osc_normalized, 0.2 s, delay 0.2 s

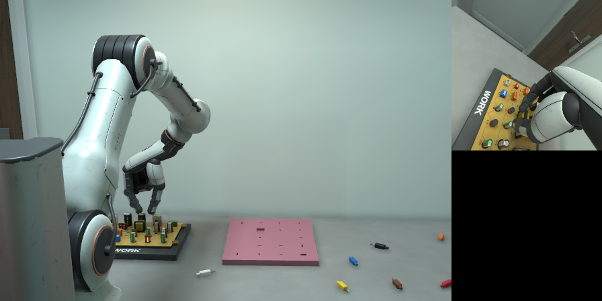R 706 72 116, 7 1 -100, 18 98 2, 2, tips 30 47 177, 30 84 178, 8 57 91, -14 54 84, -30 54 77. Base. Camera -658 -344 593, 96 14 -23, 13 -99 -3

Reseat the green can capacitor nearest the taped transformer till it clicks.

[0.020, -0.016, -0.065, 0.010, -0.003, 0.353, 0.97, 0.000, 0.000, 0.000, 0.000, 0.000, 0.000, 0.000, 0.000, 0.000, 0.000, 0.000, 0.000, 0.000, 0.000, 0.000, 0.000, 0.000, 0.000]
